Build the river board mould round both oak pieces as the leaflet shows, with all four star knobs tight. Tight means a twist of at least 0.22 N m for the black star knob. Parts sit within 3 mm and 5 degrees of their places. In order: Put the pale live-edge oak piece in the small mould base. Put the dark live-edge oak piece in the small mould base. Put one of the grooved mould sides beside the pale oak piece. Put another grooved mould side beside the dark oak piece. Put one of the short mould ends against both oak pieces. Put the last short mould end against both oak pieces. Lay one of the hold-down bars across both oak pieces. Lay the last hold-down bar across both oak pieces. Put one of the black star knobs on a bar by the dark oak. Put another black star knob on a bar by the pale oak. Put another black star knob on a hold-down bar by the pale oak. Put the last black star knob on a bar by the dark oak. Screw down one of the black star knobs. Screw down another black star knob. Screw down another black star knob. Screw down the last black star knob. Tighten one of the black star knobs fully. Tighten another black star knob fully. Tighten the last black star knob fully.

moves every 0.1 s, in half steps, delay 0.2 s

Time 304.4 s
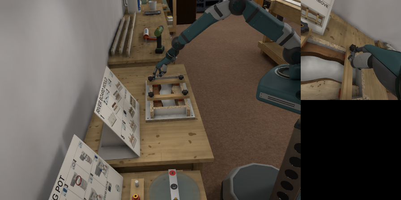C533 R508664562512599494410514542000t533578595i528607622m505540564e594556526

R465502496i502504498
R464500509i502508497
R471500521i500509497
R483500530500502500500i499508497
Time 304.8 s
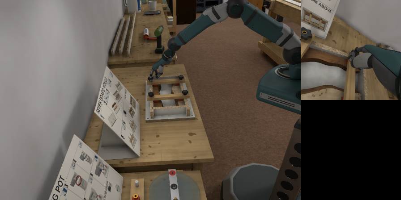C533 R502664561513599495409514540000t533578595i530605623m505540564e591560526

R496500535500506500500i498506498
R508500534i497503499
R520500527500506500500i496500500
R530500517500506500500i497499500
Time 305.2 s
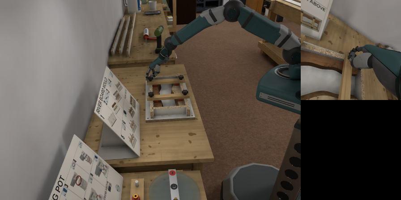C533 R500664566513599495410514542000t533578595i531615619m505540564e590564528

R535500507i497498501
R535500497i498497501
R528500484500500500500i499493503
R520500473500498500500i500492503
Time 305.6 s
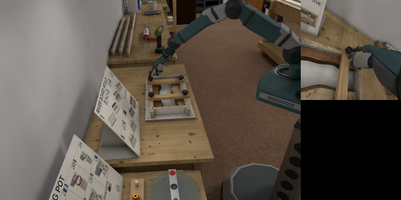C533 R506664568512599494411513544000t533578595i527617618m505540564e593559529

R505500469500496500500i501492503
R491500467499494498500
R479500471499494498500i503497501
R470500480500494500500i504499500
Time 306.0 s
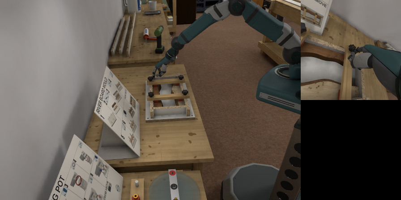C533 R508664563512599494411514543000t533578595i524606622m505540564e594557527

R465502493
R463502507i505503499
R468504521i503506499
R480502530500502500500i502507498
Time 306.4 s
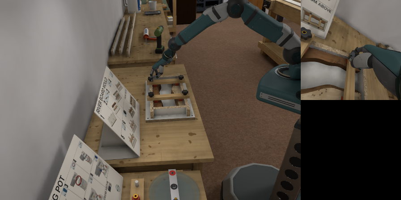C533 R502664561512599495409513540000t533578595i529600624m505540564e591560526

R495500534500504500500i501507498
R510500537500506500500i500509497
R522500533500508500500i498506498
R532500523i496503500
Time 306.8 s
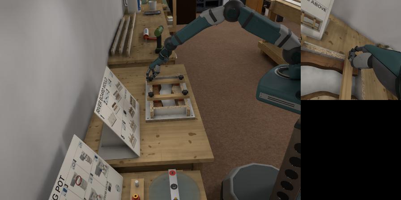C533 R500664566513599495410514541000t533578595i535611620m505540564e590563528

R535500507500504500500i495501500
R535500494i495496503
R527500483i495493504
R518500474500498500500i497491504
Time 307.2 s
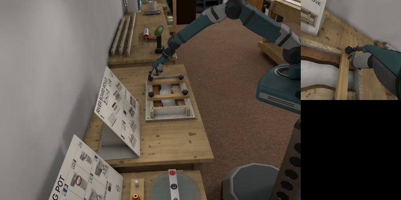C533 R506664568512599494411513544000t533578595i529619617m505540564e593559529

R505500466500494500500i500491504
R492500466i500493502
R477500469499494498500i505497501
R467500479500492497500i505499500
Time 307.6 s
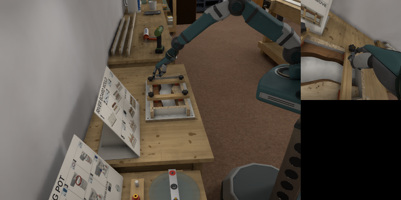C533 R508664563512599494411513543000t533578595i523607623m505540564e594557527

R464502494i506502499
R463502507500498500500
R471502519500502500500
R481500529500504500500i500506498
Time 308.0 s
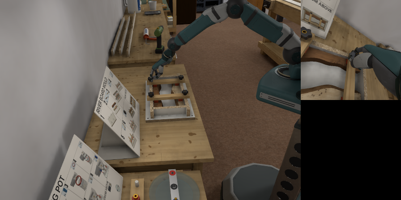C533 R502664561513599495409514539000t533578595i530602624m505540564e591561526

R496500535500506500500i500507498
R508500538500506500500i499508497
R522500533500506500500i496506498
R531500522500506500500i495502500
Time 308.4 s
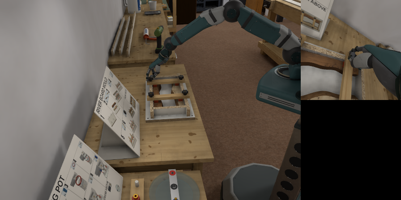C533 R500664566513599494410514541000t533578595i534612620m505540564e590564528

R534498505i496501500
R534500495i497499501
R521500495500502500500i498495502
R508500497i499492504
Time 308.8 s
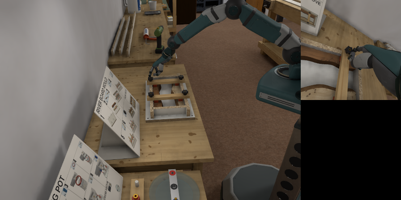C533 R506664568513599494411514544000t533578595i528619618m505540564e593560529

Ri500493503
Ri501494503
R502500496i502495502
R507500485500498500500i502495502
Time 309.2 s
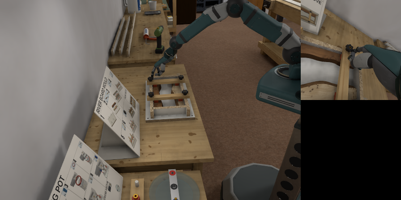C533 R507664568512599494412514545000t533578595i526612621m505540564e593559529

R509500476500496500500i502497501
R502500469500494500500
R489500466500494500500
R479502471500494500500i504499500
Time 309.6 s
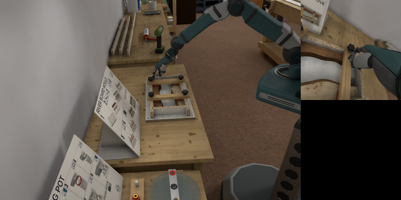C533 R509664565512599494411514543000t533578595i526607623m505540564e594557527

R469502481500494500500i504500499
R465500493
R465500506i502504498
R473502520
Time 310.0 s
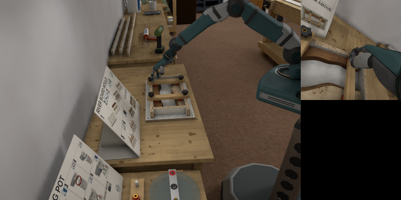C533 R503664560512599494409514540000t533578595i530601624m505540564e592559526

R481502529500502500500i501507498
R495500534500504500500i500507498
R509500536500506500500i497507498
R521500532500508500500i496506498
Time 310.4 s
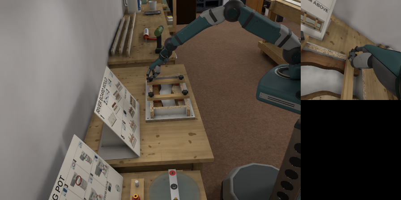C533 R499664564513599495410514540000t533578595i534608621m505540564e590564528

R531498522i495503499
R536498508500504500500i496501500
R535500494i497499501
R527500483500500500500
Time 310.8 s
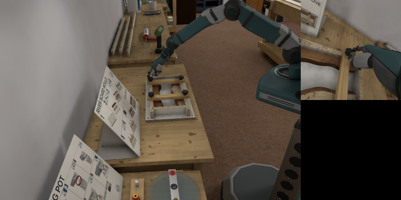C533 R504664569513599494411514544000t533578595i530618618m505540564e592561529

R518500474500498500500i499495502
R506500468500496500500i501494503
R492500466500494500500i502493503
R478500467502492499500i505492504
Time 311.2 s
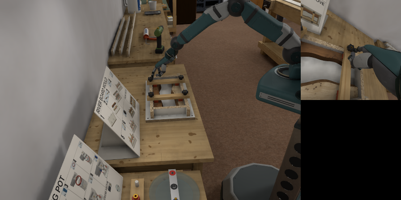C533 R509664565512599494411514544000t533578595i522616618m505540564e594557528

R466502471502492499500i507494503
R458502484i508500500
R460502502i506502500
R470502520i506505498
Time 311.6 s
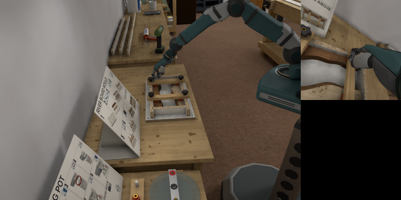C533 R504664560512599494410514540000t533578595i526599625m505540564e592559526

R480500530500502500500i503506498
R496500535500506500500i502506498
R508500538i498507498
R522500533500506500500i496507498
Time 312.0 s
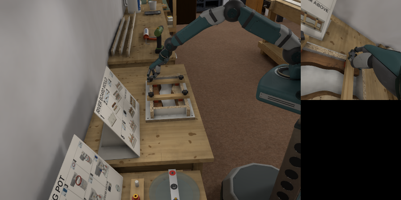C533 R499665564513599495410514541000t533578595i535606622m505540564e590564528

R532500523498508501500i494503499
R536500508i495500500
R534500495500502500500i496498501
R522500493i497497501
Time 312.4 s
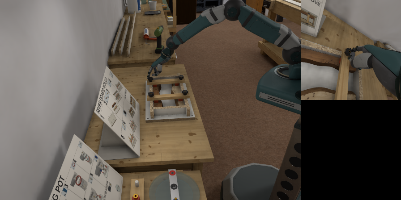C533 R504665569512599494411514544000t533578595i531617618m505540564e592561529

Ri498493503
Ri500492503
Ri501492503
R502500496
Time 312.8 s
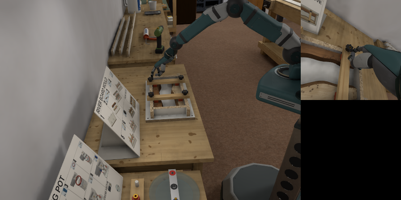C533 R507665568512599494411514544000t533578595i527613620m505540564e593559529

R507500485500498500500i502496502
R507498475500496500500i501497501
R502498469500494500500i503498501
R492500466500494500500
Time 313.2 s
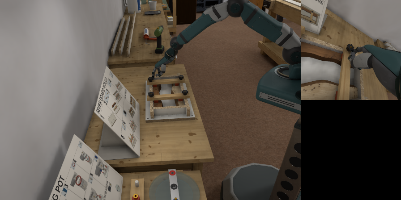C533 R508665566512599494411514544000t533578595i526607622m505540564e594558528

R479500471500494500500
R469500481500494500500i504503499
R465500493
R465502506i503505499
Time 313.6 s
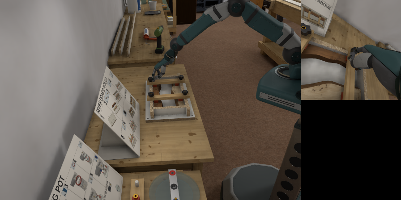C533 R505664561512599494410514540000t533578595i528602624m505540564e593558526

R470502520i501507498
R478502531500504500500i501509497
R494500536i498507497
R511500534500506500500i499507497
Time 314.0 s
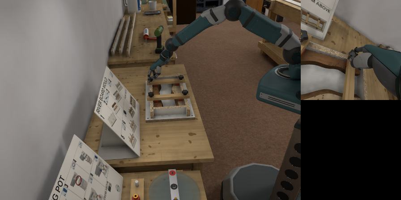C533 R499665563513599495409514540000t533578595i533606623m505540564e590563527

R522498533500508500500i496508497
R533498531498508501500i493506498
R538496522i490503500
R541496512i487500502
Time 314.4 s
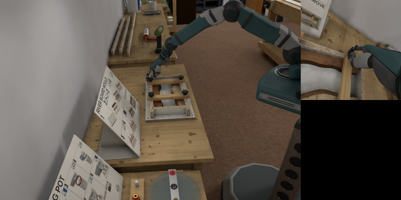C533 R501665566513599495410514541000t533578595i541618616m505540564e591563529

R541494502i485494505
R537494493498506504500i482489509
R524498485498502501500i481484512
R513500481498500501500i483474516
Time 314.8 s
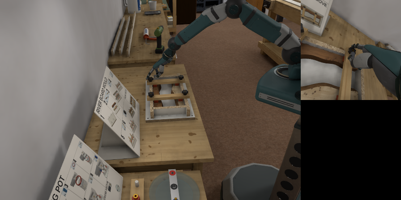C533 R506664564513599495410514541000t533578595i541633606m505540564e593558527

R510500480i484470517
R508498484496500498500i489470514
R506490488i492474510
R507482492i496478508
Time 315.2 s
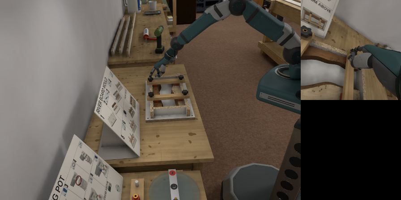C533 R506662560510599496409511540000t533578595i522620617m505540564e594556525

R506486498i500481505
R501492502i505501500
Ri507509498
R501500502i507511497
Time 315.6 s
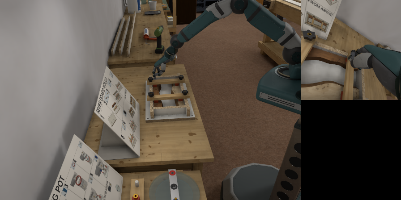C533 R507659559512599494409513540000t533578595i520597625m505540564e595554524

R502500503500500500500i506508498
hold
R501494502
R500486500
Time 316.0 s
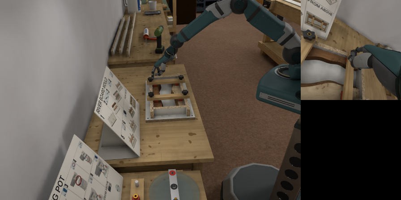C533 R507659559513599494409514540000t533578595i528609622m505540564e595554524

R500480500
R500478500
R500482500
hold
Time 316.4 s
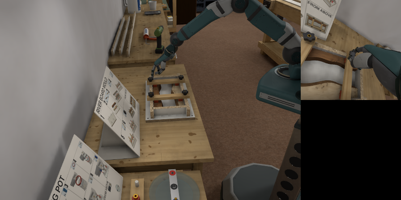C533 R507656559513599494409514540000t533578595i528610622m505540564e596552524

hold
hold
Rt500499502
Rt499485515i497499501m500501501
Rt494456530i492498502m501501505
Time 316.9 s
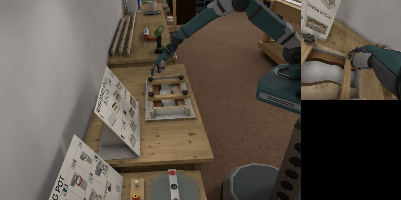C533 R507655559513599494409514540000t533578595i528610622m505540564e597552524

Rt490433529i491496502m501502507
Rt487425515i493496501m501501506
Rt487450503i494497501m500503506
Rt491471496i496499500m500502504
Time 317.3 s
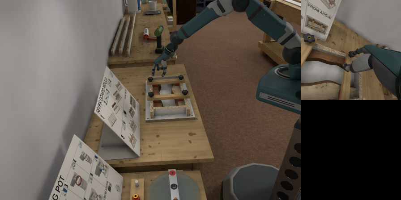C533 R507655559513599494409514540041t524518627i519607624m506542570e597552524

Rt495488497
hold
Rt499504500i499494501
R495500504503496500500t500512501i500483502
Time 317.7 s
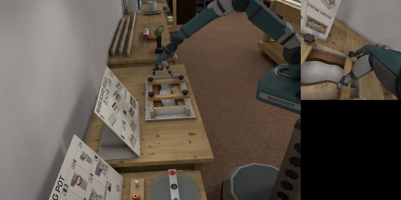C533 R507655559513599494409514540071t515489623i516605624m506544574e597552524

R486500505507490502500t500515501i500483501
R479502508512482503500t500513500i500487500
R471502511517476503500t500511500i500489500
R465504513519474506500t500513500i500488500
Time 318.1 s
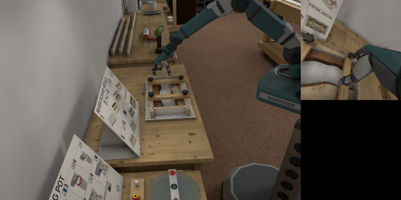C533 R504655561511599500407511534047t515503625i515588625m506544574e596553524

R462504513522472506500t500503500i500497500
R462502513524472505500t500507500i500495500m500500499
R464504512522472503500t500503500i500497500m499500500
R467506512521474505500t500503500m500500501
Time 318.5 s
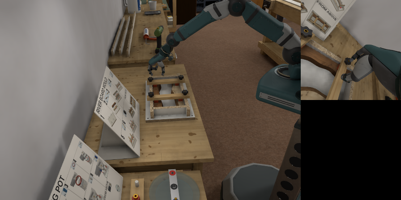C533 R496655564506598517401504515035t515512625i515580625m506544574e592558525

R468508511521478505500t500503500m500500501
R476510508515484504500t500503500i500496500m501500500
R485512506511488502500t500502500i500499500
R491508504507494502500
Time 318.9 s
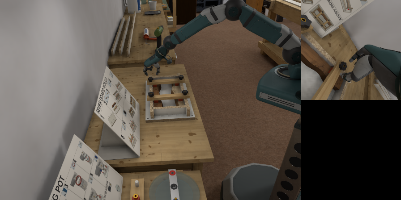C533 R490657567500595531400501499028t515516625i515575625m506544575e589562525

Ri500502500
Rm499500500
R502500499500500500500
hold
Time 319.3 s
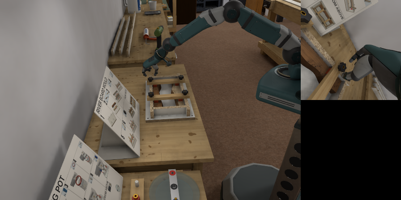C533 R488658568498594534400500496027t515517625i515576625m507544574e589563525

R500502500503496500500
R502502499508490501500
R503506498517484503500
R503508498522480506500
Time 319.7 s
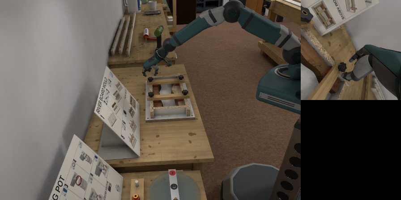C533 R488659567497593537400500493027t515517625i515576625m506543574e589563525

R503510498526478505500
R502510496526476505500
R502512496524480502500
R503512498520484503500
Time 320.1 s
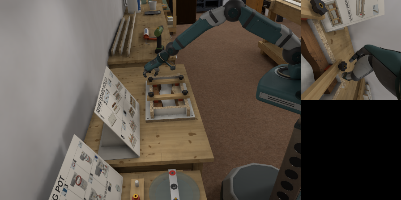C533 R488660567486585552403498477027t515517625i515576625m506543574e589562524

R502518499512490503500
R502526499506496501500
R500522500
hold
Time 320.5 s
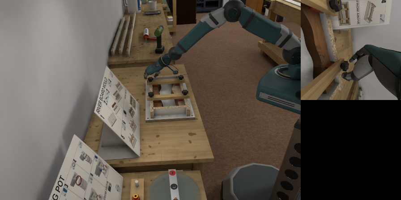C533 R489664567481579559405500469027t515517625i515576625m506543574e588563524

hold
R502498499t500504500i500497500
Rt500505500i500495500
Rt500505500
